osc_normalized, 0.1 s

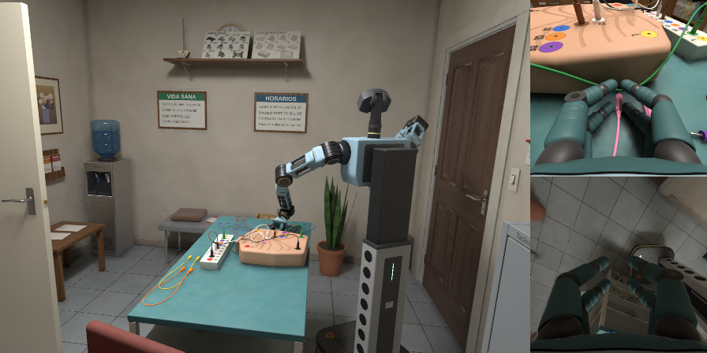R 372 -322 191, -2 -10 -99, -100 0 2, 24, tips 18 -20 131, 19 20 131, -19 20 131, -19 -20 131. L 267 442 28, -62 67 -42, 73 68 0, 3, tips 19 10 131, 19 -9 131, -19 -12 131, -19 13 132. Base. Camera -1342 1139 693, 91 -36 -19, -37 -93 2

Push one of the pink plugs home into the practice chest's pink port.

[0.000, 0.000, 0.000, 0.000, 0.000, 0.000, 0.58, 0.000, 0.000, 0.000, 0.000, 0.000, 0.000, 0.000, 0.000, 0.000, 0.000, 0.000, 0.000, 0.000, 0.000, 0.000, 0.000, 0.000, 0.000, 1.00, 0.000, -0.009, 0.000, 0.000, 0.000, 0.000, 0.000, -0.017, -0.004, 0.000, 0.011, -0.001, 0.000, 0.000, 0.000]
